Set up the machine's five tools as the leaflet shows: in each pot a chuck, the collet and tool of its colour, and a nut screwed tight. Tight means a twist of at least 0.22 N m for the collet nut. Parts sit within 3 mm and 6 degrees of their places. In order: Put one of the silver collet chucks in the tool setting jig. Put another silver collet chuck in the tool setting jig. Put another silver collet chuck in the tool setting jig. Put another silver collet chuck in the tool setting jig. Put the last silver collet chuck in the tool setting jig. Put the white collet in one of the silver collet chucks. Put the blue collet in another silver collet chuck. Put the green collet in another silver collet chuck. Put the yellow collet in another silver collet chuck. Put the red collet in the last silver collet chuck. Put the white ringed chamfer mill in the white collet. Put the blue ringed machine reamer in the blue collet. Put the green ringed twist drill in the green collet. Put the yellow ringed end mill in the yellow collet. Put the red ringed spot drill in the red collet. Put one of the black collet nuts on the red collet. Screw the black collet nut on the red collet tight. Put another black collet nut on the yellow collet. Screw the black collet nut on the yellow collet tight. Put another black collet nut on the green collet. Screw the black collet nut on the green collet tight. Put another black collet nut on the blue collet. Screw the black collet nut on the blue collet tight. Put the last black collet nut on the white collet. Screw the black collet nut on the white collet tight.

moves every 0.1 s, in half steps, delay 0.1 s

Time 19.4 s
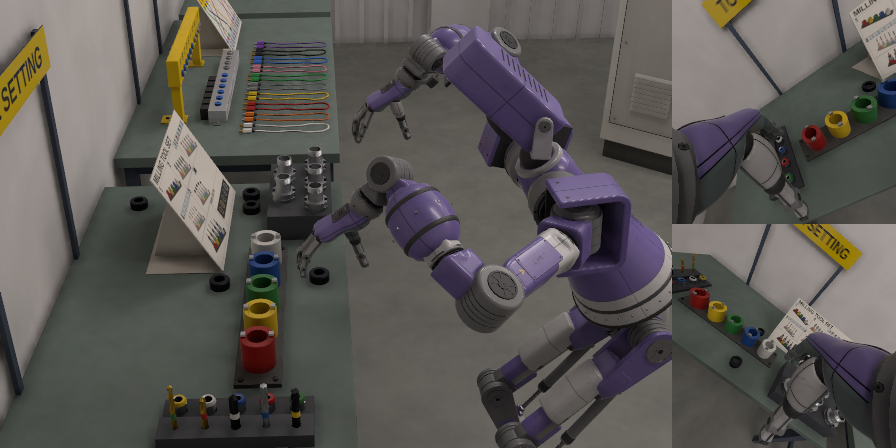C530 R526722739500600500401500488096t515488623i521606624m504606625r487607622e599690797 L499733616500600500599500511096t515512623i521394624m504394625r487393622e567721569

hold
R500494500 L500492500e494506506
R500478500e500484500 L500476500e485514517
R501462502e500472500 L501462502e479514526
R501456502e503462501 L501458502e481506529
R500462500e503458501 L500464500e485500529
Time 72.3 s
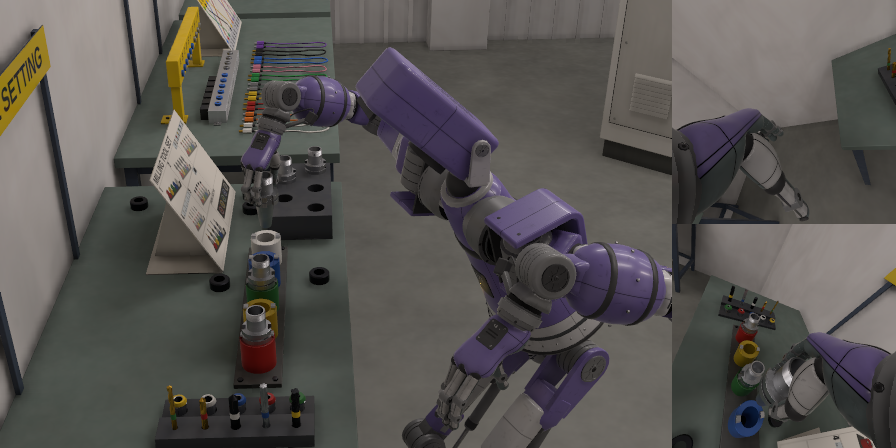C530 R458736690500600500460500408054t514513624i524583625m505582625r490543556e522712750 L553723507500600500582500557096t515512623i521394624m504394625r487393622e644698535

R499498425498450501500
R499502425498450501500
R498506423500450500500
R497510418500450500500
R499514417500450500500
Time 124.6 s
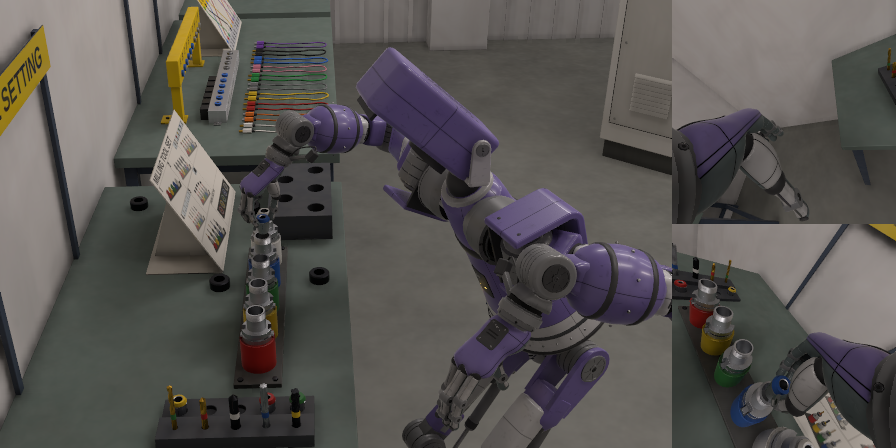C530 R455755699500600500416500445025t515525624i523565625m506565625r490543555e535725752 L554723507500600500582500557096t515512623i521394624m504394625r487393622e644698535

hold
hold
R496500498498500501500
R495504496497500499500
R496514498
R499524498
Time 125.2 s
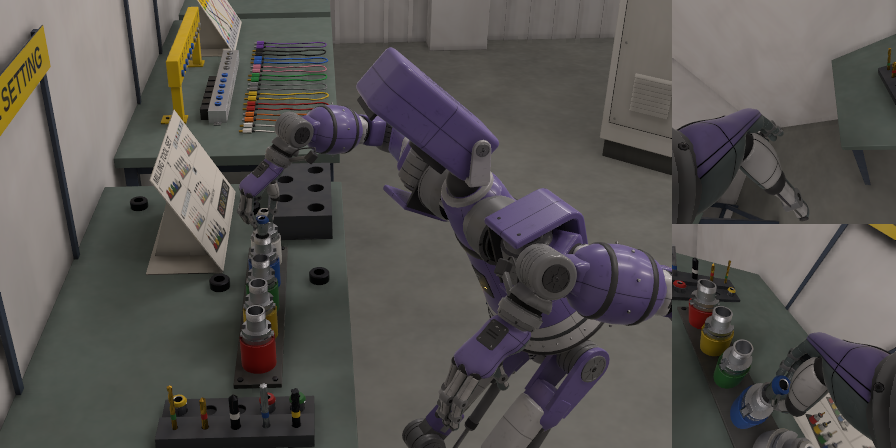C530 R454756698500600499416500445025t515525624i523565625m506565625r490543555e535725752 L554723507500600500582500557096t515512623i521394624m504394625r487393622e644698535

R500526500
R501524502
R500520500
R500514500
R500506500
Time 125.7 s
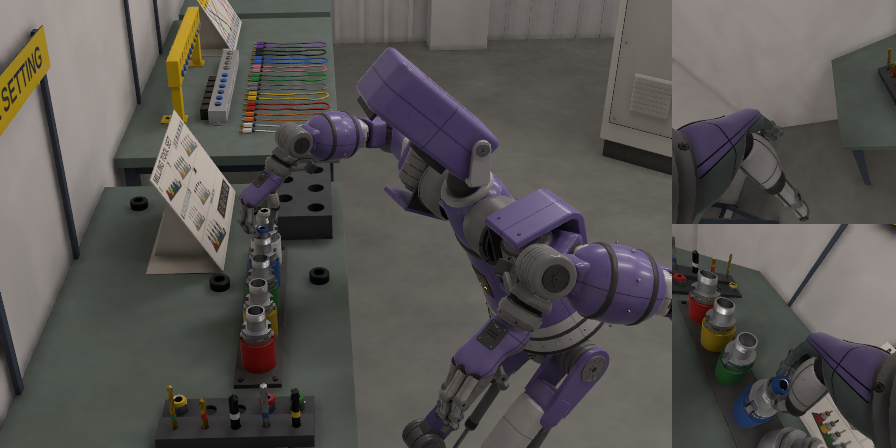C530 R454762698500600499416500445025t515525624i523565625m506565625r490543555e536725752 L554723507500600500582500557096t515512623i521394624m504394625r487393622e644698535

hold
hold
R500502500t500507499i500497499m500497499
Rt500499500i500499500m500499500
R500500500i500501500m500501500
Rt500499500i500502500m500502500
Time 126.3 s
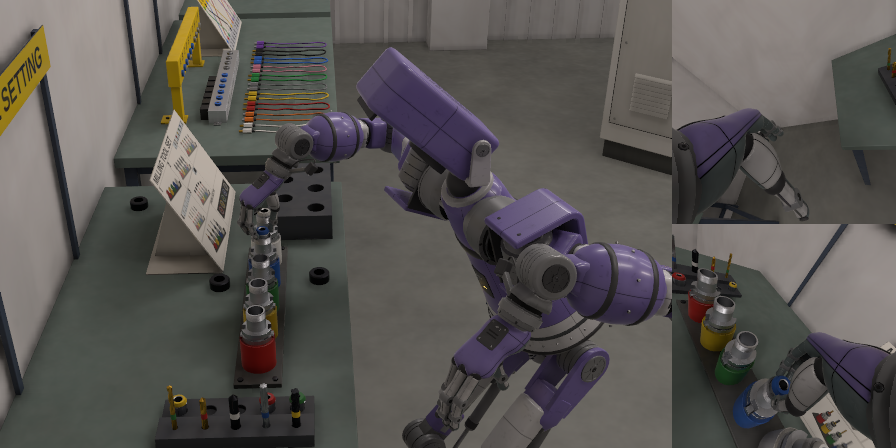C530 R454763698500600499416499445027t514523624i524565625m506565625r490543555e536725752 L554723507500600500582500557096t515512623i521394624m504394625r487393622e644698535

Rt500499500i500503500m500503500
Rt500498500i500503500m500504500
Rt500497500i500506500m500507500r500499504
Rt500498500r500499505
Rr500499505
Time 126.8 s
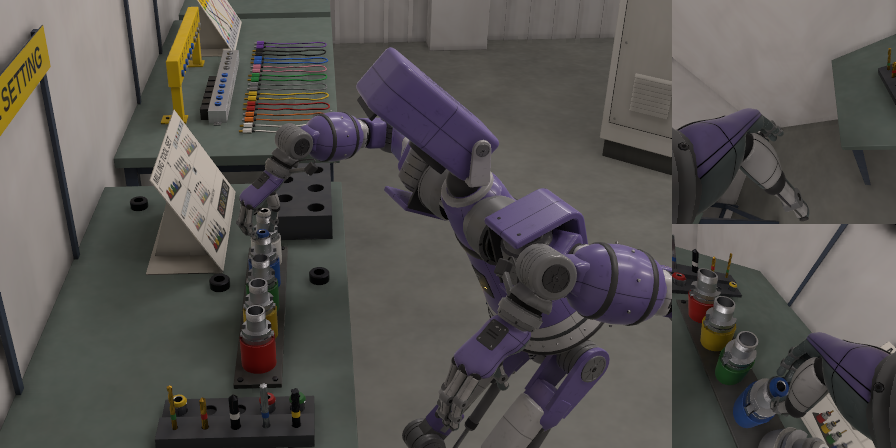C530 R454763698500600499416500445035t514521624i524571625m506571625r490542557e536725752 L554723507500600500582500557096t515512623i521394624m504394625r487393622e644698535

Rr500499506
Rt501500500r500499505
Rr500499504
R500486500t501496500i500504500m500504500
R500464500t500496500e494504499
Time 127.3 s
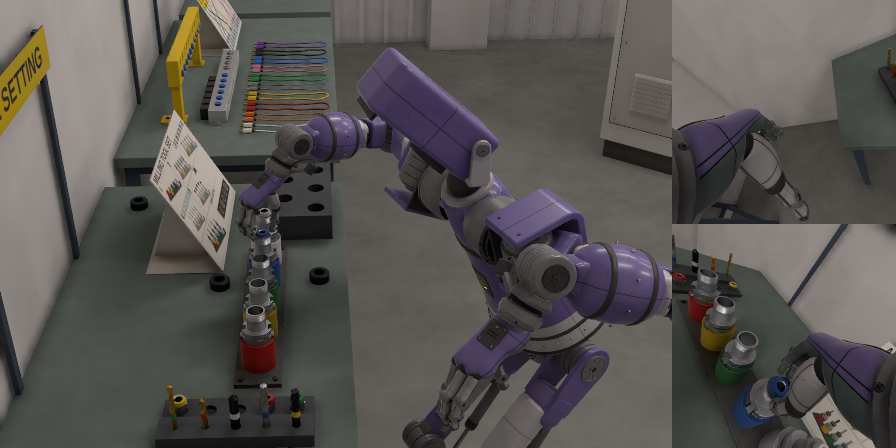C530 R454762698500600499416500445038t515520624i524573625m506573625r490541565e536725752 L554723507500600500582500557096t515512623i521394624m504394625r487393622e644698535

R505450485498490501500r500500501
R511450457500472500500
R514458434500458500500
R517470415500448500500
R519482412500444500500
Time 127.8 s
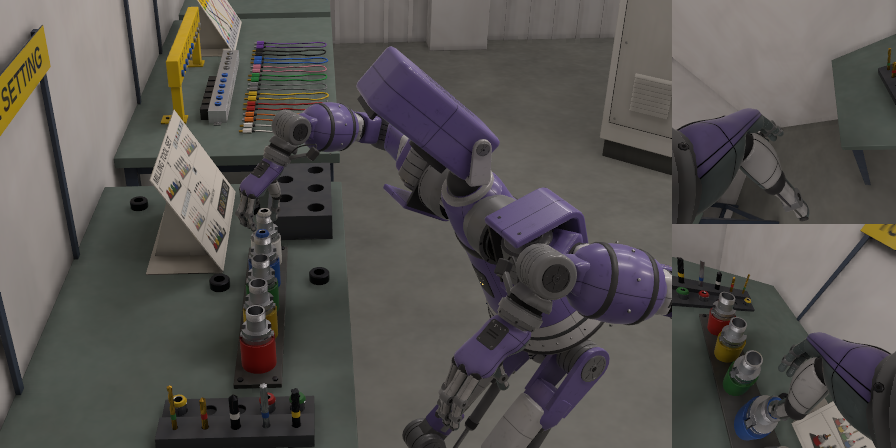C530 R457751688500600499431499428045t515516624i524577625m506577625r490540566e527721751 L554723507500600500582500557096t515512623i521394624m504394625r487393622e644697535

R520490413499442498500
R518494417499442498500
R517496423500444500500
R517500427500444500500
R516502428497444499500
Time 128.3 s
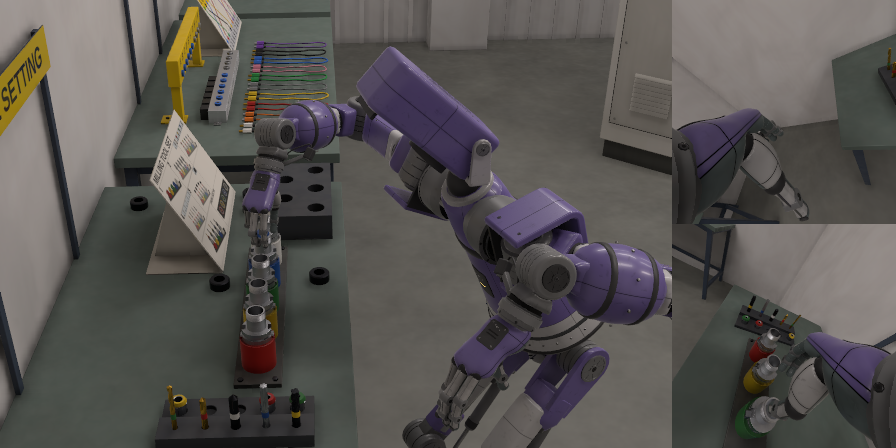C530 R462748665500600500478500402046t515516624i524577625m506577625r490540566e509711744 L554723507500600500582500557096t515512623i521394624m504394625r487393622e644697535

R515502431497444499500
R517502430500442500500
R517504430500442500500
R515506431500442500500
R514508434500442500500
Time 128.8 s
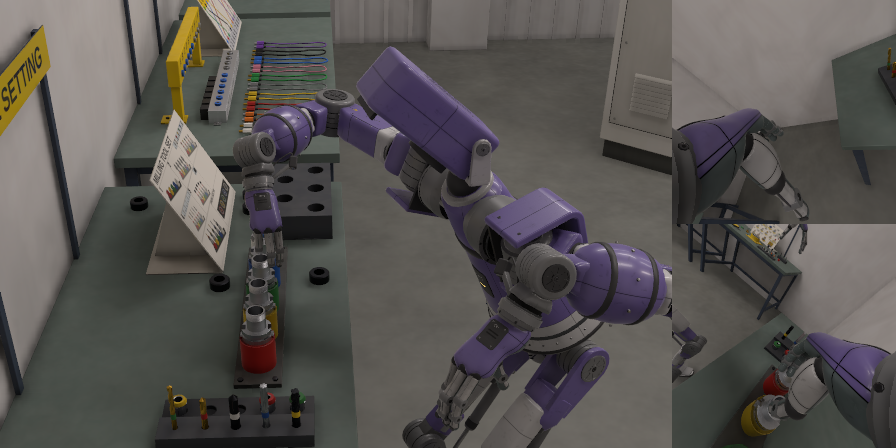C530 R467749646501600500531500405046t515516624i524577625m506577625r490540566e491703729 L554723507500600500582500557096t515512623i521394624m504394625r487393622e644697535

R513508435498444501500e442476425
R516510433498442501500
R516510433500442500500
R516514433500442500500
R514516434500444500500
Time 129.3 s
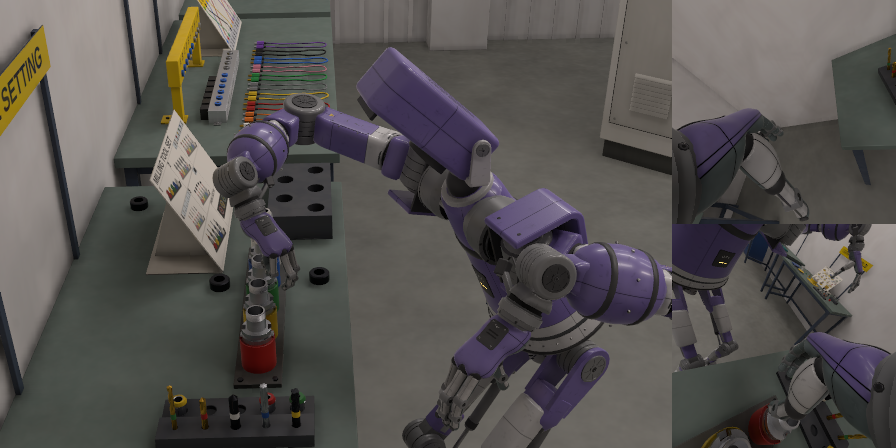C530 R471752628501600500576500435046t515516624i524577625m506577625r490540566e476700706 L554723507500600500582500557096t515512623i521394624m504394625r487393622e644698535

R514518434500442500500e464504397
R514520434500444500500e472502394
R517524430500442500500e481510389
R516526433500444500500e488514386
R515530431498444501500e497516385
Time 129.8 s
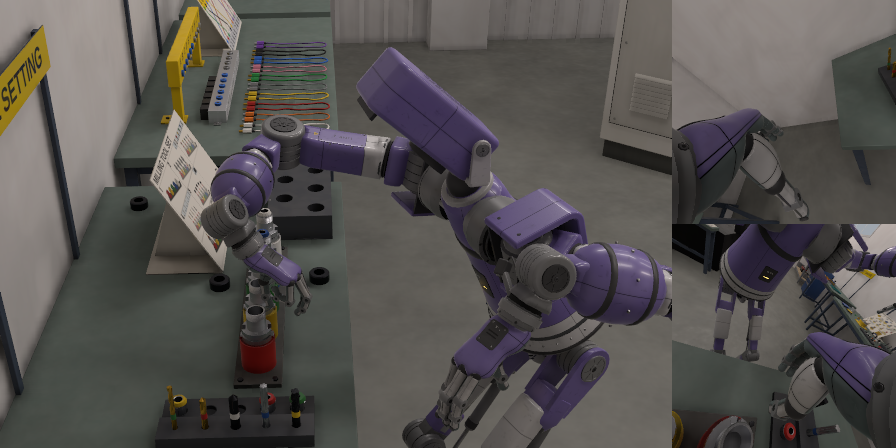C530 R475757610501600501599499483046t515516624i524577625m506577625r490540566e469702677 L554723507500600500582500557096t515512623i521394624m504394625r487393622e644698535

R516538428498442501500e508520383
R517548430500442500500
R516558433499442503500
R514566444499448503500
R510568460498456501500e532528420
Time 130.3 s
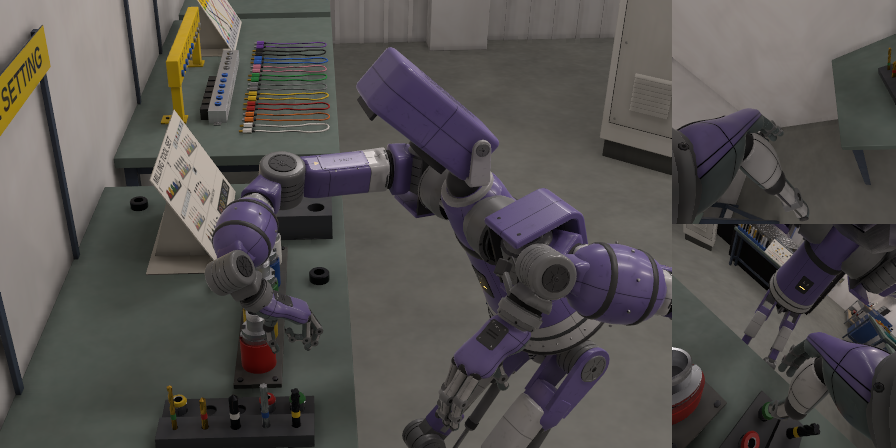C530 R479770592500600500593499536046t515516624i524577625m506577625r490540566e475711646 L554723507500600500582500557096t515512623i521394624m504394625r487393622e644698535

R505560478498468501500
R502548489499480503500
R499530498501492502500
R500514500
hold
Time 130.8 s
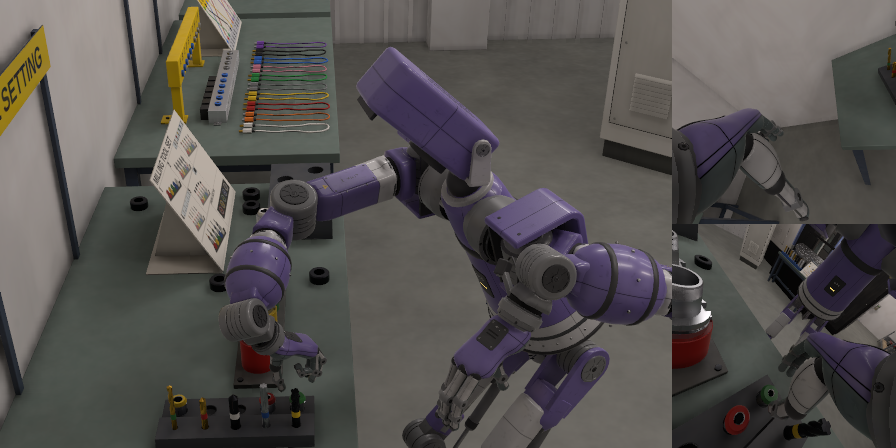C530 R480783588500600501584499555046t515516624i524577625m506577625r490540566e479716638 L554723507500600500582500557096t515512623i521394624m504394625r487393622e644697535

R500500500498500501500
hold
hold
hold
R500512500t500501500i500499500m500499500
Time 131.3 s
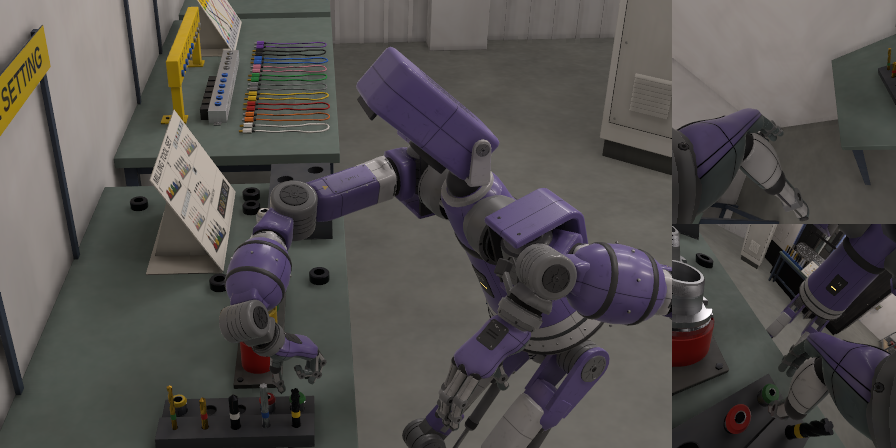C530 R480783588500600500584500555046t515516624i524577625m506577625r490540566e479716638 L554723507500600500582500557096t515512623i521394624m504394625r487393622e644697535

R501526497t500506500i500497500m500498500r500500499
R502536499t500503500i500498500r500499500
R500538500t500502500m500499500
R500534500t500506499i500497499m500497499r500500499
R500526500t500504500i500495500m500496500r500501500
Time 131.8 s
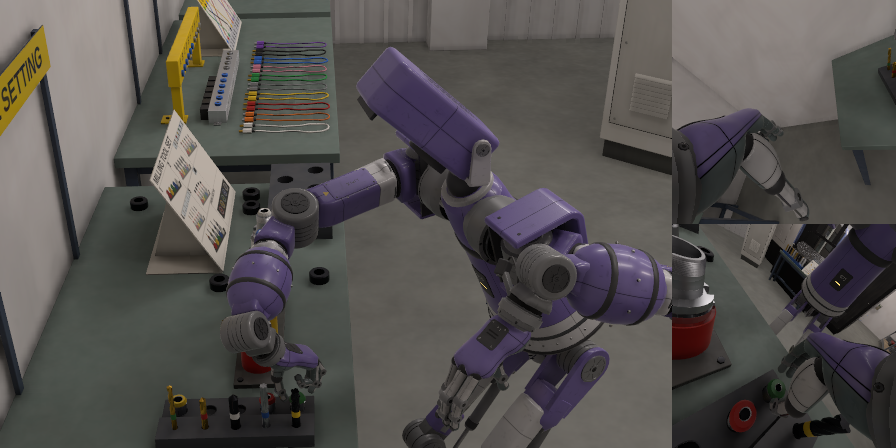C530 R480790587500600500584500555040t515520624i524575625m506575625r490540566e480722637 L554723507500600500582500557096t515512623i521394624m504394625r487393622e644697535

R500514500t500504500e502502496
R500506500t500503501i500496501m500497501r500500501
Rt500503500i500495500m500496500
Rt500504500i500494500m500496500
Rt499500500i500496500m500495500
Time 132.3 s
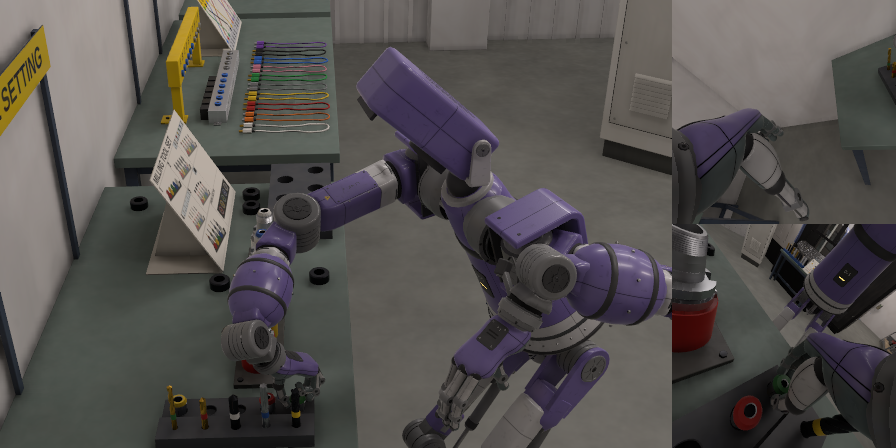C530 R480793587500600500584500555028t515525625i524568626m506569625r490540566e480722636 L554723507500600500582500557096t515512623i521394624m504394625r487393622e644698535

Ri500499500
Rt500505499i499497499m500499500
Rt501511498i499495499m500498499r500500497
Rt502516496i499493498m500496498
Rr500500497
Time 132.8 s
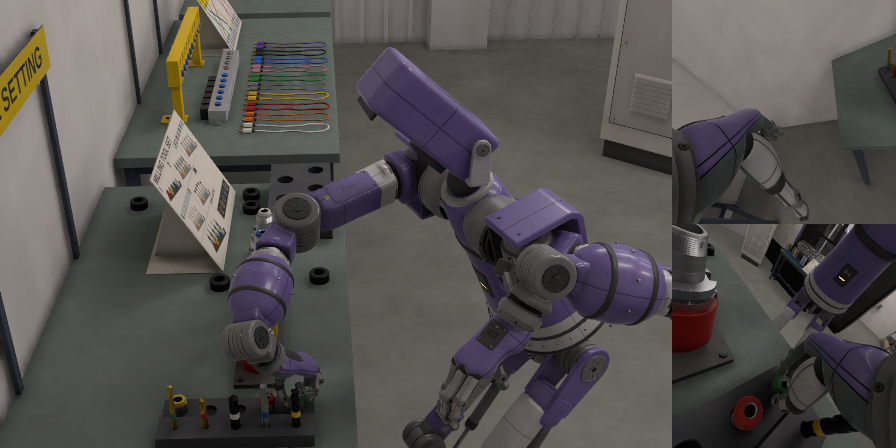C530 R480793587500600500584500555025t515526625i524567626m506568625r490540564e480722636 L554723507500600500582500557096t515512623i521394624m504394625r487393622e644698535

Ri499491498m500494498r500500497
Rr500500497
Rr500500497
hold
R500496500r500501497
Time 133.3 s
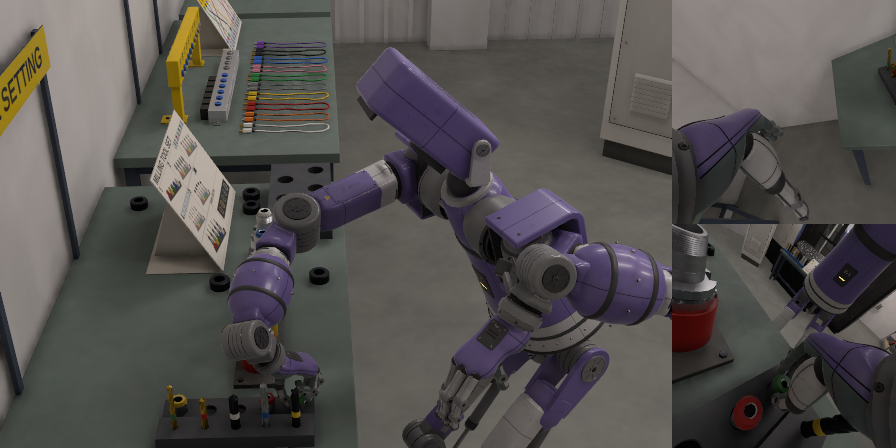C530 R480793587500600500584500555025t515527624i524566626m507568625r490540560e480722636 L554723507500600500582500557096t515512623i521394624m504394625r487393622e644698535

R500478500500502500500
R498458501500506500500
R497438509500516500500r500501498
R495424522500530500500e470450553
R488416541500542500500e463446579
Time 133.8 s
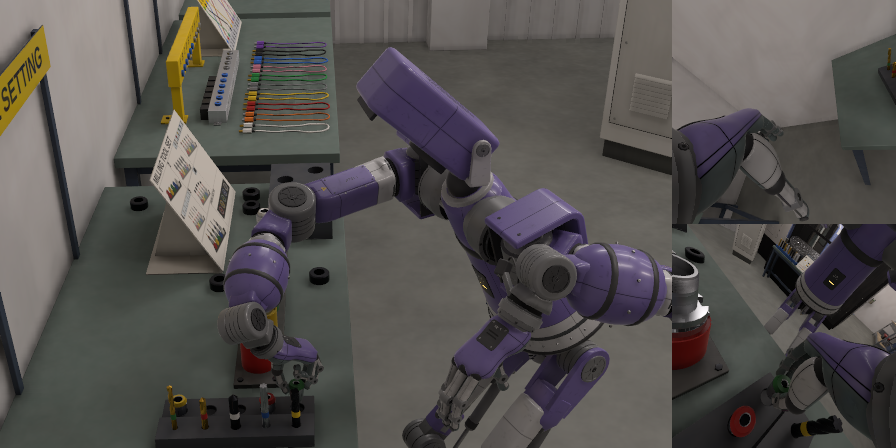C530 R480781589499600500590501544025t515527624i524566626m507568625r490542557e476714643 L554723507500600500582500557096t515512623i521394624m504394625r487393622e644698535

R484420556502548499500e466450598
R480428568501554497500e470456612
R480438572499556498500e479462618
R480450572499554498500e489470616
R478454573500554500500e500472619
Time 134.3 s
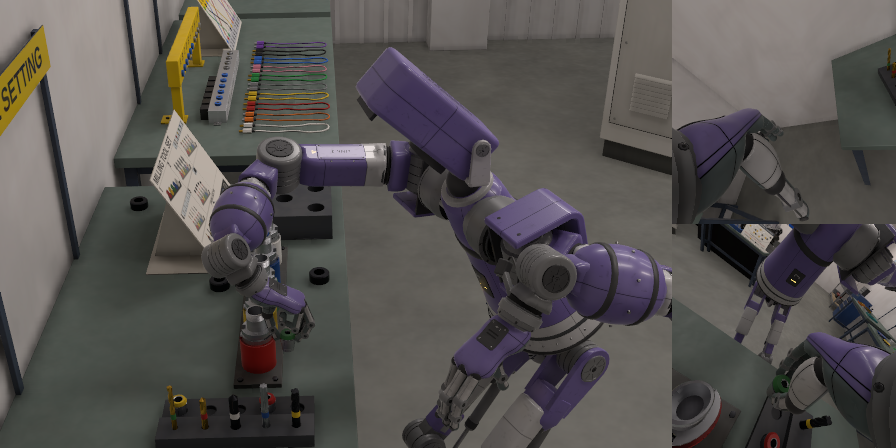C530 R475763607499600499600501497025t515527624i524566626m507568625r490542556e469703673 L554723507499600500582501557096t515512623i521394624m504394625r487393622e644698535

R479462575502554499500e508482612
R479464575501556497500e520484616
R480472572499554498500e526488607
R478474573500554500500e534490604
R478474576502554499500
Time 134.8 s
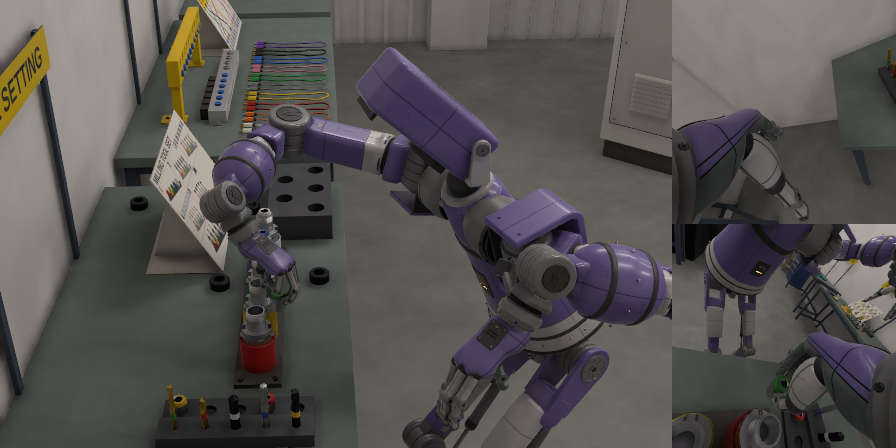C530 R469754627500600500585500448025t515527624i524566626m507568625r490542556e475699703 L554723507500600500582500557096t515512623i521394624m504394625r487393622e644698535

R478476576502552499500
R477482579500554500500
R477484582500554500500
R477486586500554500500
R475488590500554500500e569520577
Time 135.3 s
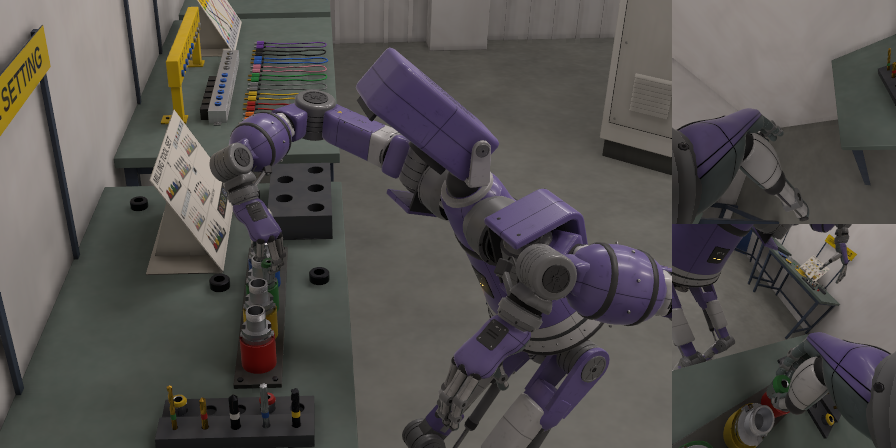C530 R463749648500600500549500413025t515527624i524566626m507568625r490542556e490702728 L554723507500600500582500557096t515512623i521394624m504394625r487393622e644698535

R474494593502552499500e570522569
R474500593502548499500
R477512582502540499500
R481522567500532500500
R489526538500520500500
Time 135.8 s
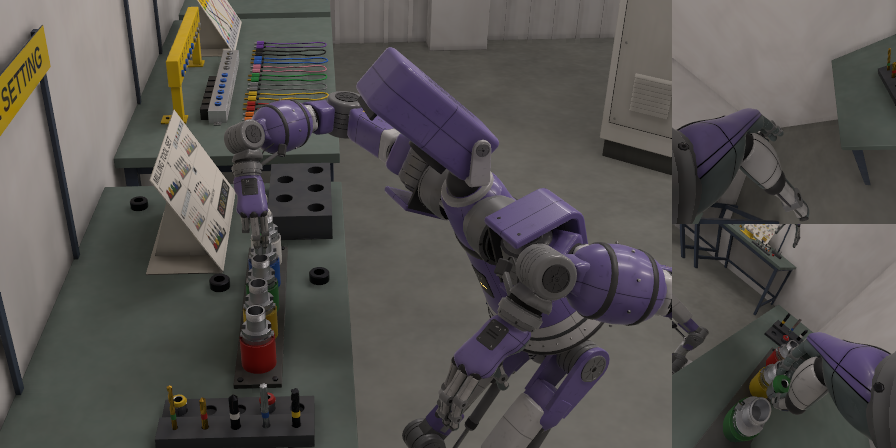C530 R456751671501600499511499401025t515527624i524566626m507568625r490542556e506710742 L554723507500600500582500557096t515512623i521394624m504394625r487393622e644698535

R495528518501512502500
R498518504
hold
R500498500
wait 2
R503500501499500498500
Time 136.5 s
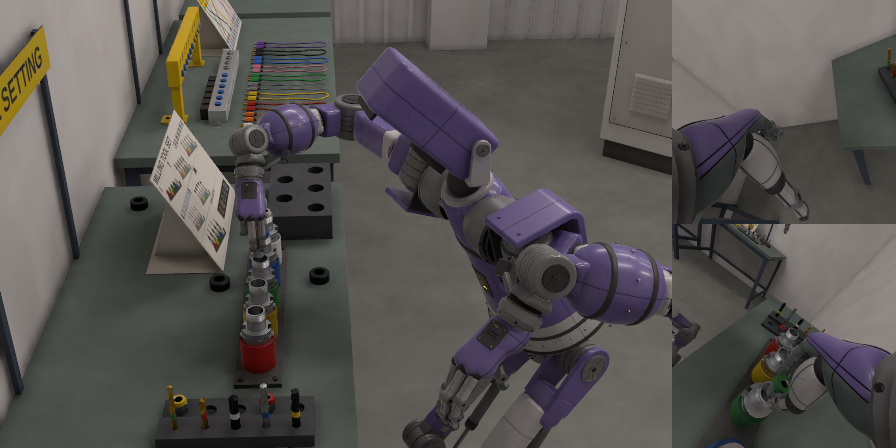C530 R455755673500600500505500400025t515527624i524566626m507568625r490542556e508711743 L554723507500600500582500557096t515512623i521394624m504394625r487393622e644698535

R504504500
R503514501
R503524501t503514497r500501499
R501526502
R500524500
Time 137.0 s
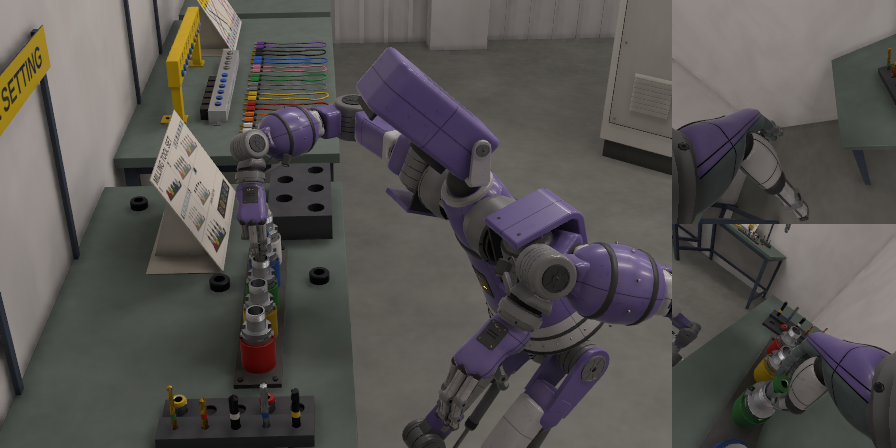C530 R456759673501600499505499400025t516527625i524566626m507567625r490543555e508712744 L554723507500600500582500557096t515512623i521394624m504394625r487393622e644698535

R500518500
R500514500
hold
hold
R500500500
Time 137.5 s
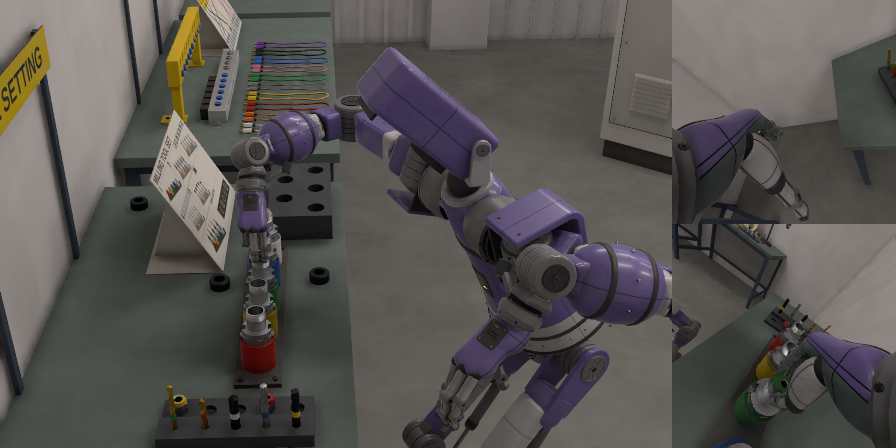C530 R456763673501600499505499400025t516527625i524566626m507567625r490543555e508712744 L554723507500600500582500557096t515512623i521394624m504394625r487393622e644698535

hold
Rt501510497i499493498m499495498
Rt500504499i500498499m500498499
Rt500499500i500501500m500501500
Rt500499500i500502500m500502500
Rt500499500i500502500m500503500
Rt500498500i500503500m500503500
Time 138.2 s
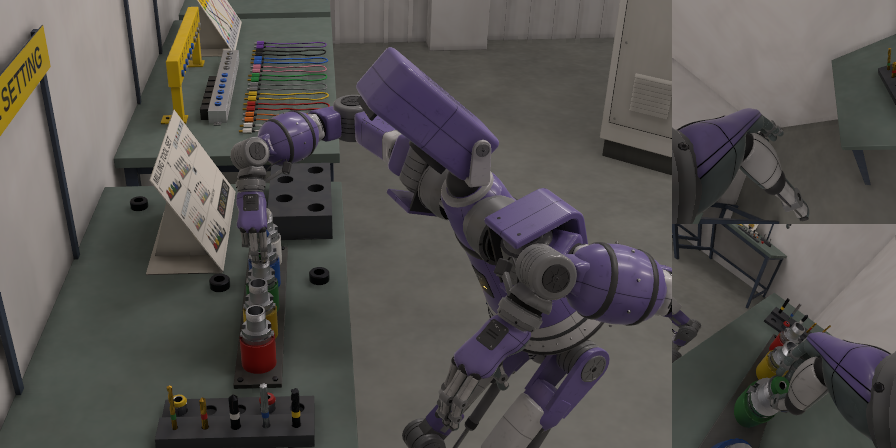C530 R456763673501600499505499400028t516525625i524568626m506569625r490543555e508712744 L554723507500600500582500557096t515512623i521394624m504394625r487393622e644698535

Rt500495500i500507500m500506500r500499503
Ri500505500m500504501r500497506
Rt499497500r500498508
Rr500498506
Rm500499500r500500505
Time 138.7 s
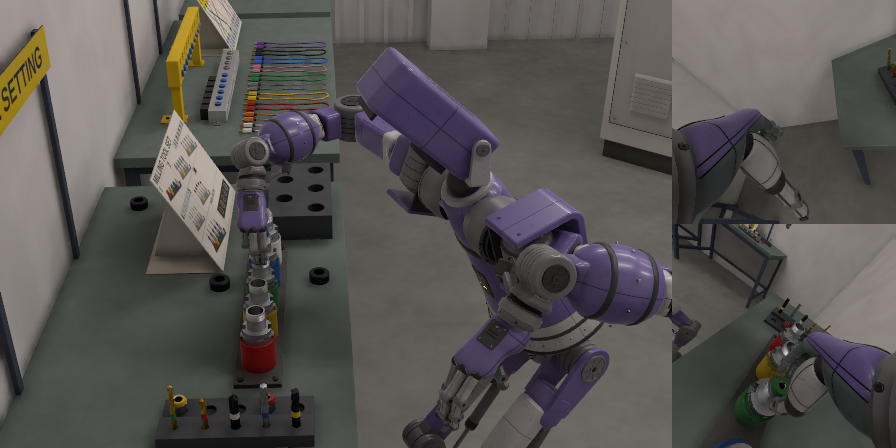C530 R456763673501600499505499400039t515520625i524574626m506574626r490540563e508712744 L554723507500600500582500557096t515512623i521394624m504394625r487393622e644698535

hold
R500496500t500499500i500501500m500501500
R500478500t500496500i500503500m500504500
R500458496499502498500
R491450475500514500500
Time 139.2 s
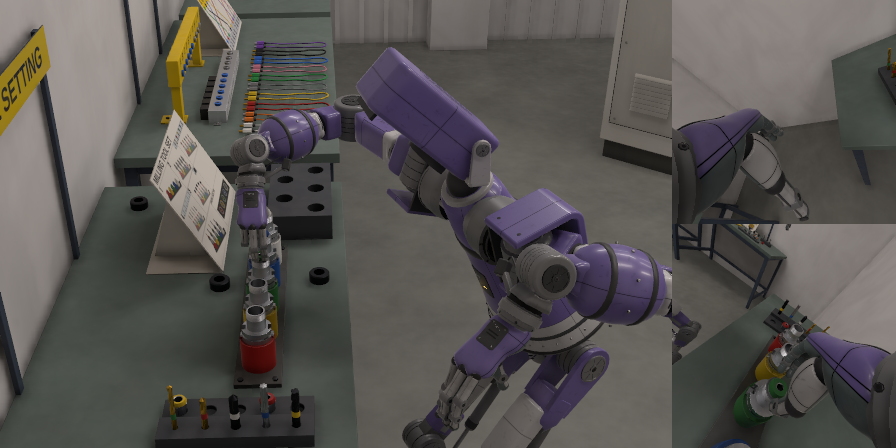C530 R456759673501600499505499400043t515518625i524576626m506576626r490540566e508712744 L554723507500600500582500557096t515512623i521394624m504394625r487393622e644698535

R481452448500528500500t500499500
R470468424500540500500
R466482410500548500500
R464494404500554500500e450468459
R465500408500554500500e449462454 Le499504498
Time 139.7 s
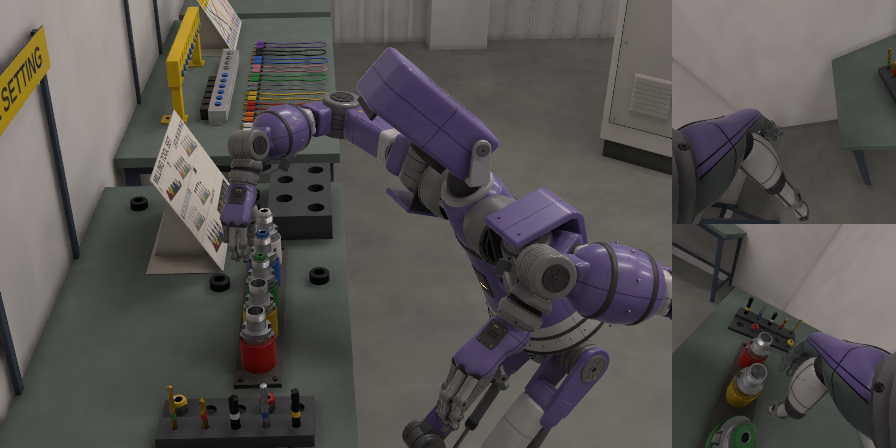C530 R449751653501600500468500405046t515516625i524577626m506577626r490541566e498706736 L554723507500600500582500557096t515512623i521394624m504394625r487393622e644697535

R465504413499556503500
R469508415499556503500
R470510420499554503500
R471514421501556502500
R469516422501558502500
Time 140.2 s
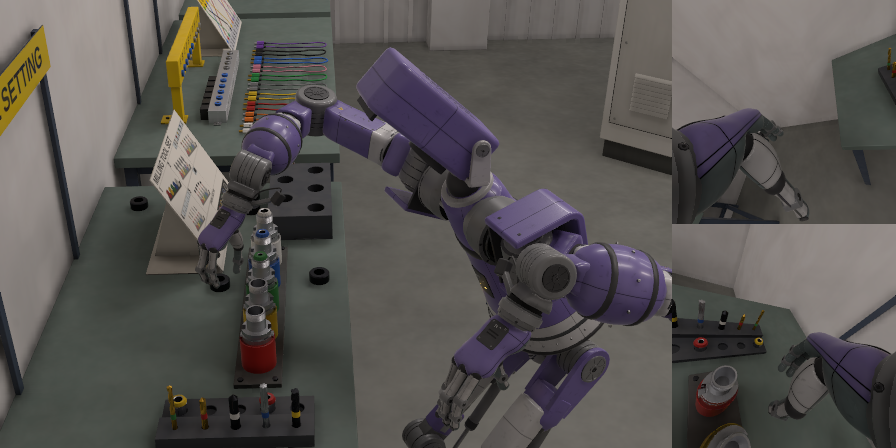C530 R440753631501600500426501433046t515516625i524577626m506577626r490541566e483697718 L554723507500600500582500557096t515512623i521394624m504394625r487393622e644698535

R469518422499556503500e451476401
R472520423499556503500e456478391
R470522424501556502500
R470528424501556502500
R470530424501556502500
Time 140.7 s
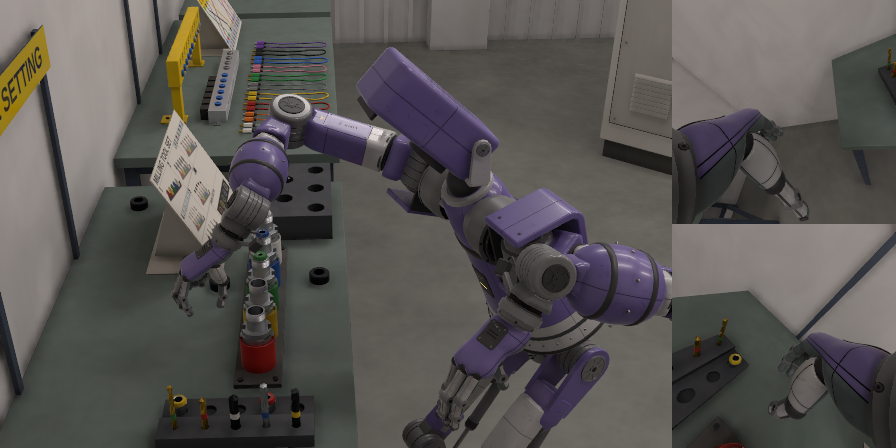C530 R432758610500600500402500479046t515516625i524577626m506577626r490541566e472693689 L554723507500600500582500557096t515512623i521394624m504394625r487393622e644698535

R470536424500556500500
R471542421500554500500e497528359
R471554421501554502500
R472562427501552502500
R481568445501544502500
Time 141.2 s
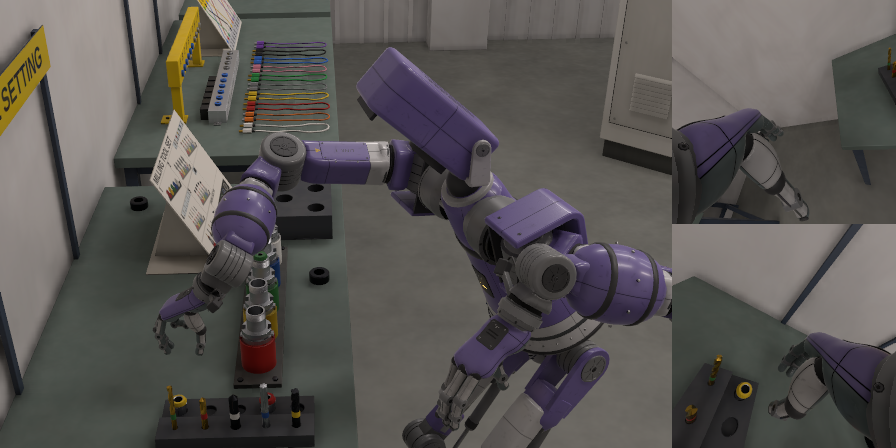C530 R425770590500600500404501529046t515516625i524577626m506577626r490541566e473703653 L554723507500600500582500557096t515512623i521394624m504394625r487393622e644698535

R488568463501534502500
R492554484501520502500
R497540495501510502500
R497520499
R500508500
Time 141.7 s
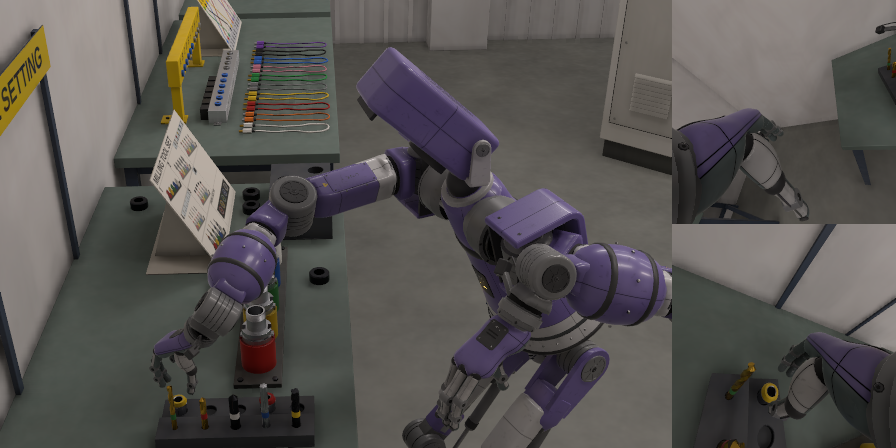C530 R423782585500600500411500546046t515516625i524577626m506577626r490541566e478714639 L554723507500600500582500557096t515512623i521394624m504394625r487393622e644698535

hold
R500500500500500500500
hold
R500500500
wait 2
R498514504t500504500i500496500m500496500
